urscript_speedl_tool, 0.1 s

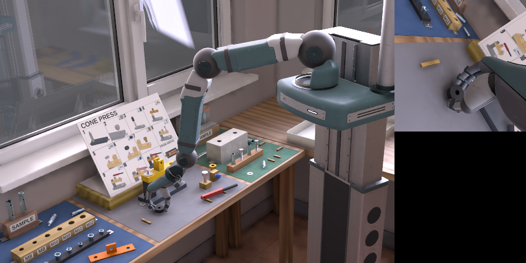R -192 1052 1775, 0 100 0, -96 0 28, 30, tips 15 23 125, 24 68 126, 7 69 125. Base. Camera 1070, -2 39 92, 100 5 0

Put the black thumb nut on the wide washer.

speedl(in_tool([0.000, 0.000, 0.000, 0.00, 0.00, 0.00]), a=5)
rq_move(174)
set_thumb([0.000, 0.000, 0.000])
set_index([0.000, 0.000, 0.000])
set_middle([0.000, 0.011, 0.011])
set_base([0.000, 0.000, 0.00])
